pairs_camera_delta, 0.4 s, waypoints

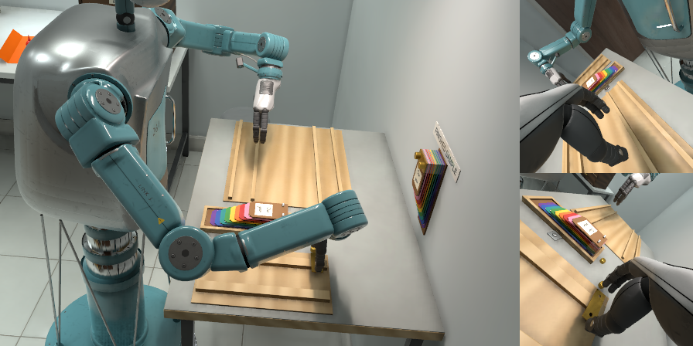R 123 172 1138, -7 82 56, 4 -56 83, 59, tips 15 9 125, 21 84 126, 4 82 125. L -1 -112 1429, -7 82 56, 5 -56 83, 65, tips 15 -7 124, 21 -86 125, 4 -86 125. Base. Camera 808, 7 -82 -56

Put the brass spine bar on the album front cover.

R: position x=-1 y=+9 z=+7 grip=-6 thumb thumb_x=+0 thumb_y=+3 thumb_z=+0 index index_x=+0 index_y=-3 index_z=+0 middle middle_x=+0 middle_y=-2 middle_z=+0 | L: position x=+0 y=+0 z=+0 grip=+1 thumb thumb_x=+0 thumb_y=+0 thumb_z=+0 index index_x=+0 index_y=+0 index_z=+0 middle middle_x=+0 middle_y=+0 middle_z=+0
